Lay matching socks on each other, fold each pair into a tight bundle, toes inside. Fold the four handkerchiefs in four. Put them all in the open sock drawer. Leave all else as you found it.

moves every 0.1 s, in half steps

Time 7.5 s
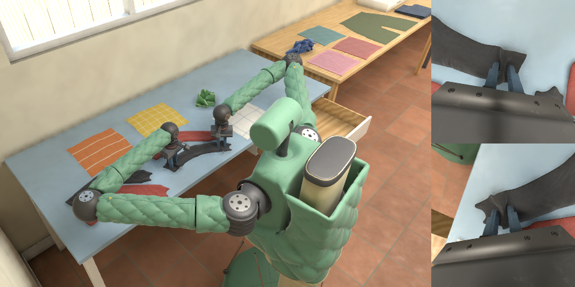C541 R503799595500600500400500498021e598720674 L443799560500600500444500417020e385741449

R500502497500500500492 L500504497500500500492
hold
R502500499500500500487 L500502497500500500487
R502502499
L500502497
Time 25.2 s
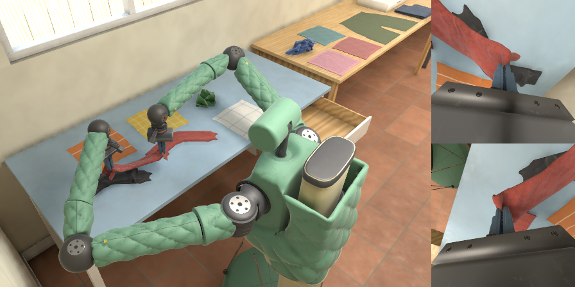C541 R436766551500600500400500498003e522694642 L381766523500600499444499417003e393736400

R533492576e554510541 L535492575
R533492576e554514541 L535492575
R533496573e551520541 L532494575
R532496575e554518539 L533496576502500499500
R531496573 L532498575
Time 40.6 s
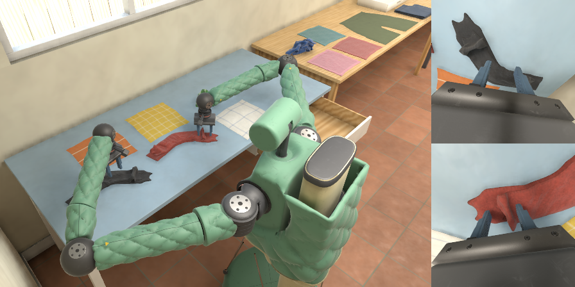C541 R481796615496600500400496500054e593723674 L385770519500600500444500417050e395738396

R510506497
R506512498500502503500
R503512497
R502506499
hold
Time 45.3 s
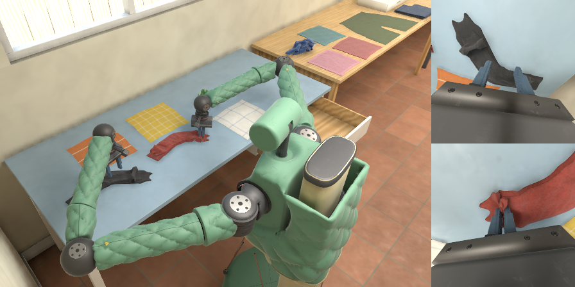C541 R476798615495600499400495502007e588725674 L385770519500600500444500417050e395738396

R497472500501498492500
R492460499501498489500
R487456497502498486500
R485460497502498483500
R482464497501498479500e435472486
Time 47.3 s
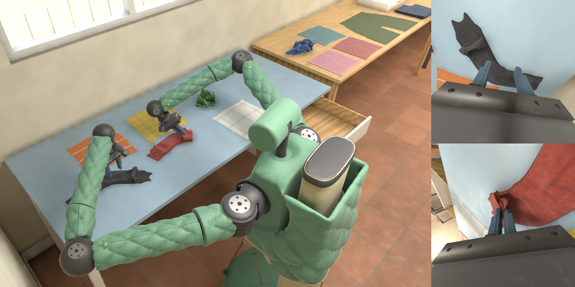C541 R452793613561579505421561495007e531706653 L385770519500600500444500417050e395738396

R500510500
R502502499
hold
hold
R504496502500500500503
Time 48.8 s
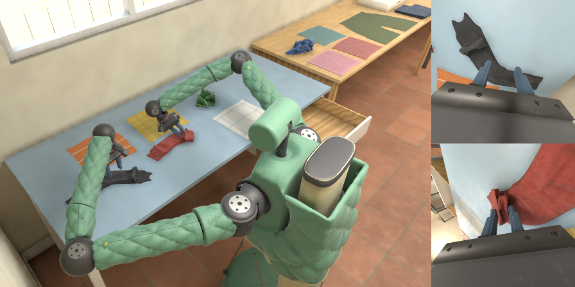C541 R451790612561579505421562495025e530706652 L385770519500600500444500417050e395738396

R478456498500500503503
R486462498498500514500
R496472501497500525506e527488511
R504476502496500534500
R506474501498500535500
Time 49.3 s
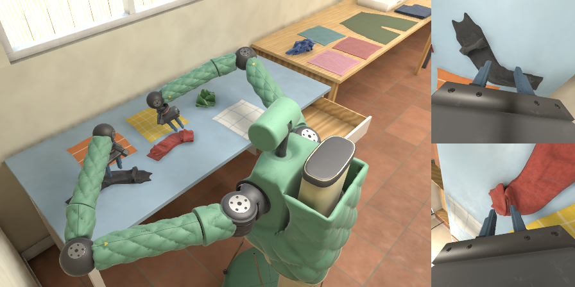C541 R448782612546589504411546494031e536701654 L385770520500600500444500417050e395738396

R507476502496500534500
R508478501496500534506
R508486501496500534500
R508490501496500534503
R508496501496500534500e553512524
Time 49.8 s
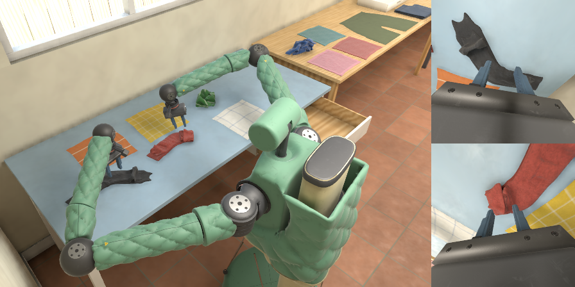C541 R449779612518598502402518493040e552701661 L385770519500600500444500417050e395738396

R508498501496500534504
R510498500496500534500
R510498500496500534504
R511500501496500534500
R513500503495500535503
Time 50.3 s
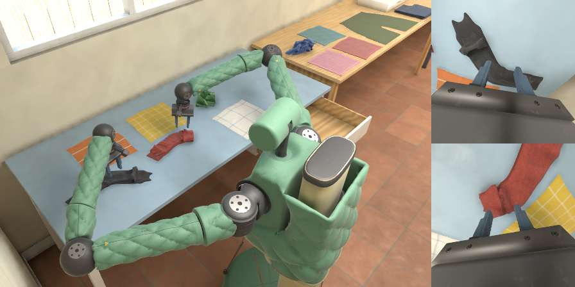C541 R451779612487599499401487493051e569704667 L385770519500600500444500417050e395738396

R515500503496500534500
R517498502496500534504
R517498502496500534500e561530515
R518500503496500534504
R520500502496500534500
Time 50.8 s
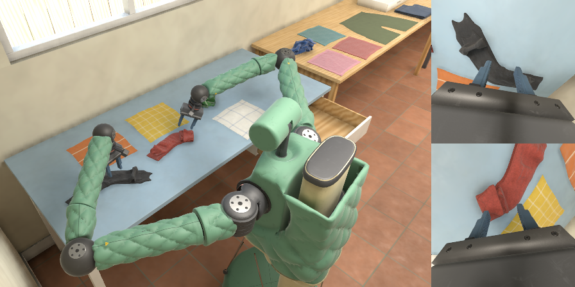C541 R455780613458591496409458494059e588712672 L385770519500600500444500417050e395738396

R521500501495500532500
R517500502496500527500
R514502502498500520500
R508500501499500511500
hold
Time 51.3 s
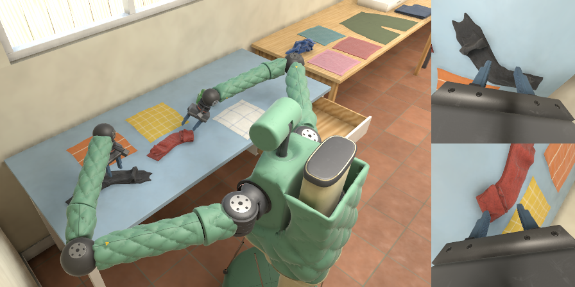C541 R458780613443582495418443495059e601720673 L385770520500600500444500417050e395738396

R502498499
hold
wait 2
R508502501500498503500
R514508504501496507500
R522516508499496511500
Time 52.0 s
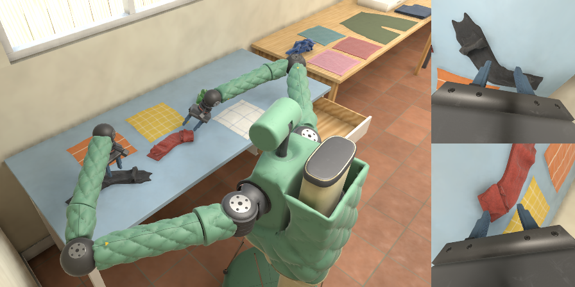C541 R460782614441580494420440493059e604721674 L385770520500600500444500417050e395738396

R526520507498494514497
R526524507498492517500
R522528505499490518500e541536500
R511532504500494516500e524530501
R501534502500496510500e503526503
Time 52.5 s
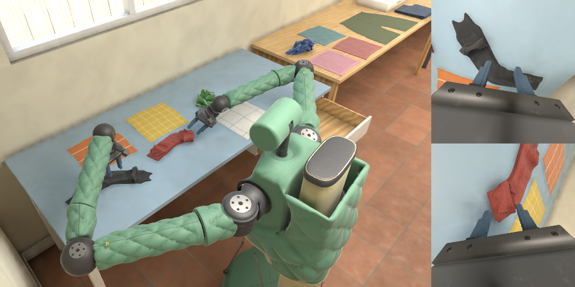C541 R464788615431572489429431489056e615730674 L385770520500600500444500417050e395738396

R493528498e485516504
R490518498
hold
R497500497
R502496499
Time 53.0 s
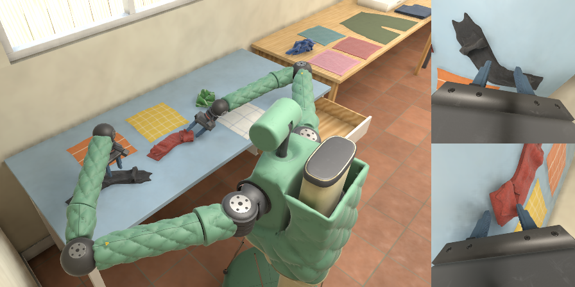C541 R463793615430571489430429489056e613732674 L385770520500600500444500417050e395738396

hold
R500496500
R496498498
R493498498
R492498496
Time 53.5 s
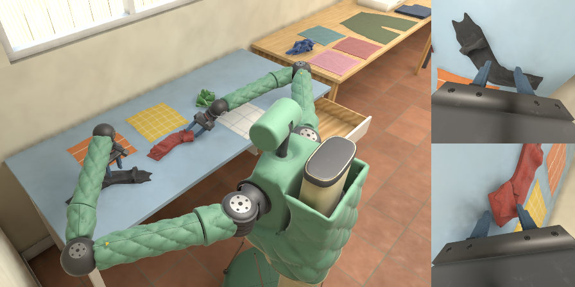C541 R461793615430571489430429489056e612732674 L385770520500600500444500417050e395738396

R490496498500500500494
R490496498
R492498496500500500487
R495500497
R496502498498500501493
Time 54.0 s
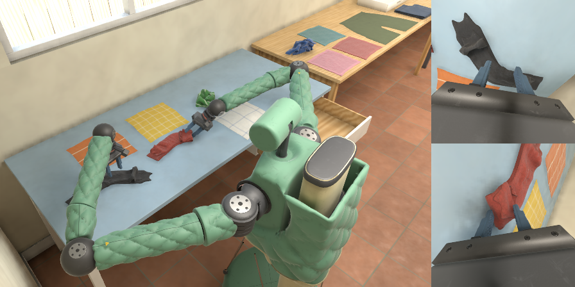C541 R459793614430571489430430489036e609732675 L385770520500600500444500417050e395738396

R496504498
R496504498500500500490
R497504500500500500490
R497504500500500500494
R499504498
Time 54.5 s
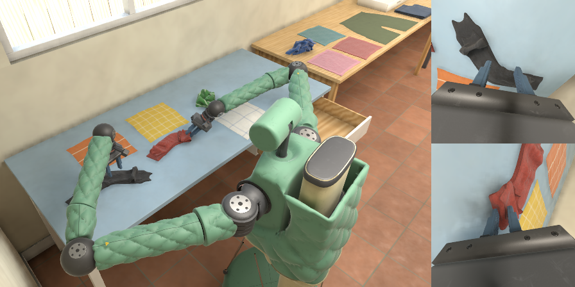C541 R458795614430571488430429489020e608732675 L385770520500600500444500417050e395738396

R497502497501500502493
R502504499
R506504501500500500494
R507504502500500500494
R506502501
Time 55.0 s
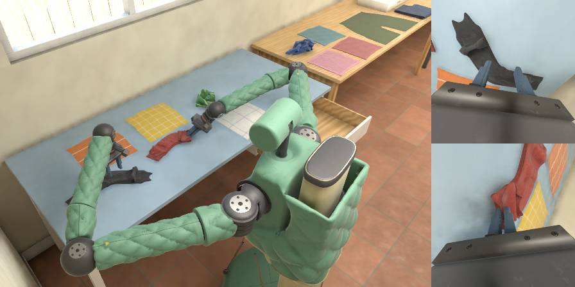C541 R458796614430570488430429489007e608733675 L385770520500600500444500417050e395738396

R507502499
R507502499
hold
hold
hold
R502492499502500493500
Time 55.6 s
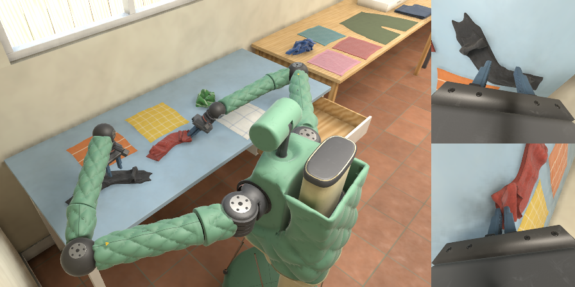C541 R459797614430570489431429489007e609734675 L385770520500600500444500417050e395738396

R500484500502500486500
R496474498502498478500e458452498
R493468498504498473500e441444494
R489464496507496471500
R489468496509494470500
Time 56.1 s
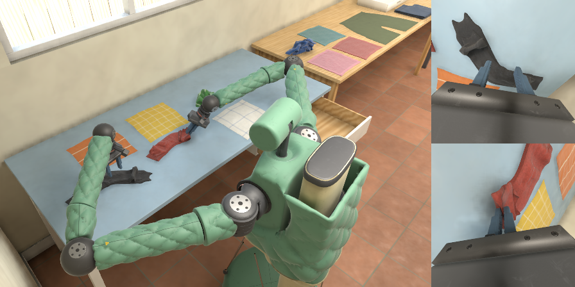C541 R457791614445583490419444486007e599723674 L385770520500600500444500417050e395738396

R489470496507490471500
R487472497506490472500
R486474496506490472500
R483476495509488472500
R483478495509488472500e420462480
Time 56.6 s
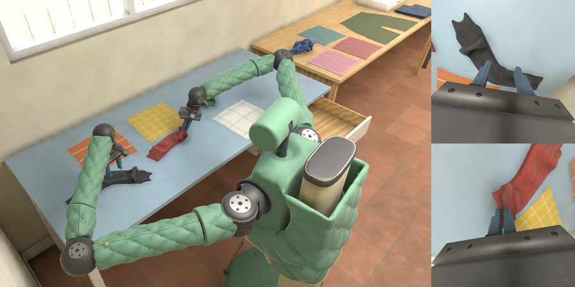C541 R453785613468594492409467475006e583712671 L385770520500600500444500417050e395738396

R483480495509488472500
R482484494509488472500
R484486493510486474500
R485488494511486476500
R483488495512484477500
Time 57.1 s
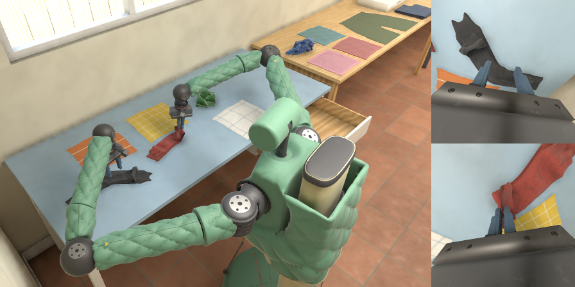C541 R448781612492600497408492462006e566704666 L385770519500600500444500417050e395738396

R484490493512484477500
R482492491511484476500
R484492490513484474500e420480464
R484494490514484476500e420482462
R486494488514484479500e422484460
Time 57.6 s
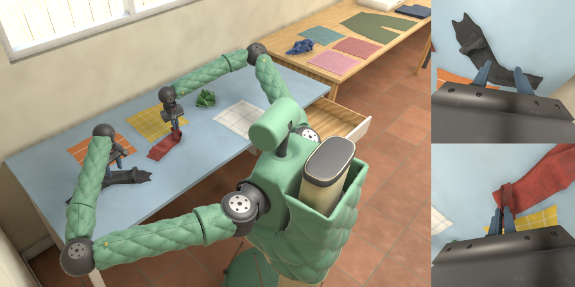C541 R443780609513599508415516450006e548698658 L385770519500600500444500417050e395738396

R486496488514484479500
R484498487515484480500
R485504484518482481500
R486506486518482481500
R486506486518482481500
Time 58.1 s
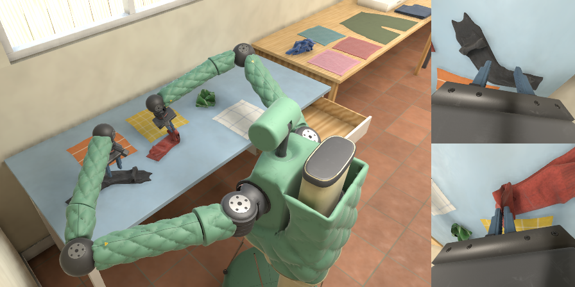C541 R439781606529593525428538442006e531694648 L385770519500600500444500417050e395738396

R487506487516482482500
R489508486516482482500
R489514486518484481500
R488520482521486481500e426506444
R488526482522488482490e428510442
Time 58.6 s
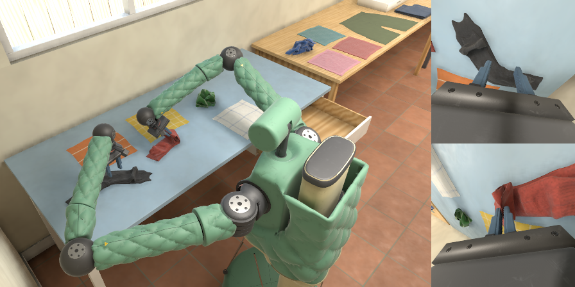C541 R435785602539581543445558440006e516693637 L385770519500600500444500417050e395738396

R489528483520488484500e432516447
R494526489516490487500e445522460
R498520491511492491500e458518470
hold
hold
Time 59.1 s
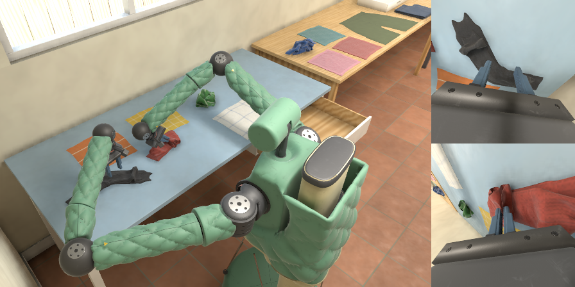C541 R432791599543571555456570444005e506694628 L385770520500600500444500417050e395738396

R503498500
hold
hold
hold
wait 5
R504496502502500499510
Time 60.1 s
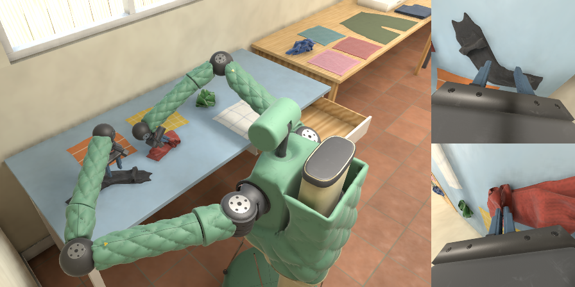C541 R432791599543571555456570444005e506694628 L385770519500600500444500417050e395738396

R505494503502500499511
R505492503
R505492503500500500508
R505494503
R505494503
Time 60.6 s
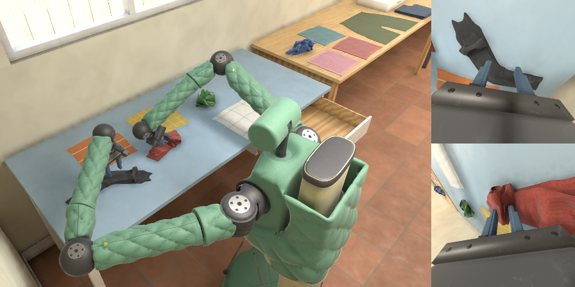C541 R433790600544571556456571444024e506693628 L385770519500600500444500417050e395738396

hold
R502496499
R497492493
R490486485
R485472478e478482464
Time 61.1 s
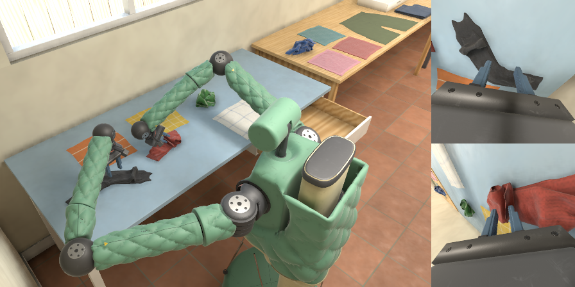C541 R432788599544571556456571444024e506693627 L385770519500600500444500417050e395738396

R484462474498500501503e481462451
R491462482491502508500e500470477
R498474494481504515505e519494518
R505482506477506519500
R508482509476506522500
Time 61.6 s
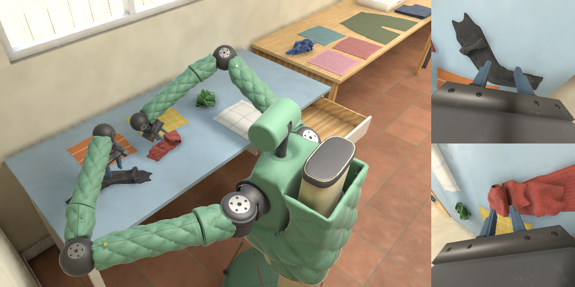C541 R430781596537581545448559438029e510686627 L385770520500600500444500417050e394738396

R509480508476506522500
R510478510475506520504
R512482511475506520500
R513486513476506522503
R514490514476506522500e549522548
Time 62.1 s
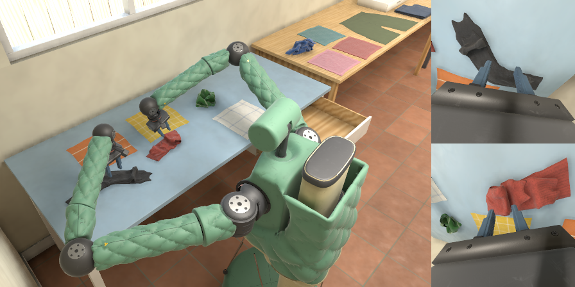C541 R432777598522594525436534431036e525688641 L385770519500600500444500417050e395738396

R511494514478506520503
R510496512476506522500
R509498508478506523503
R509498508478506523500
R509498508478506523504
